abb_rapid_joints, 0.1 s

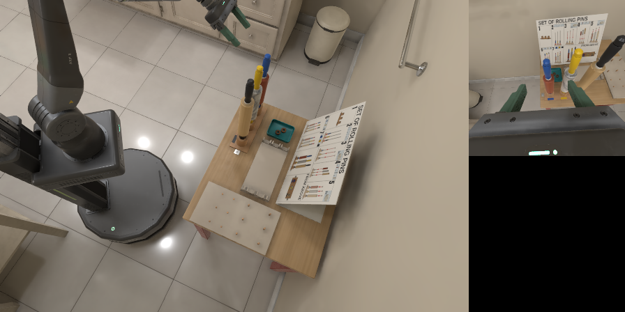R joints -31 35 81 -56 56 -83, 671 143 422, 60 -44 -67, -60 -80 0, 78. Torso joints 486. Base. Camera 454 -541 1092, 13 36 -92, 97 -24 4
MoveAbsJ [-30.7,35.3,80.8,-55.5,56.3,-83.2], vmax, fine, tool0;
g_MoveTo 77.8;
Set_torso [486.3];
Set_base [0.0,0.0,0.0];

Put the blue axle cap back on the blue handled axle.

MoveAbsJ [-31.3,34.8,81.6,-55.7,56.6,-82.5], vmax, fine, tool0;
g_MoveTo 110.0;
Set_base [0.1,0.1,0.0];
